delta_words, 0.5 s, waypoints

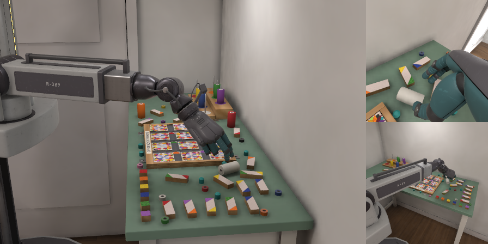R 113 483 1105, 40 89 24, 51 0 -86, 46, tips 15 17 122, 23 78 123, 7 78 123, -9 32 79, -18 32 71. Base. Camera 557, 0 34 94, 100 0 0

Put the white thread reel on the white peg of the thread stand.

R down 28 away 2 tipaway 4 tipright 7 open 1t500500500i500500500m500500500r500499498l501500501 B500500500
